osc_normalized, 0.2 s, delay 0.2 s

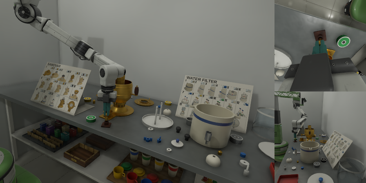R 356 -577 79, 0 -1 -100, -44 90 0, 5. Base. Camera -352 -1099 469, 86 42 -28, 46 -88 9

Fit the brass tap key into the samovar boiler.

[0.054, 0.032, 0.142, 0.004, -0.002, 0.156, 0.99, 0.000, 0.000, 0.000]
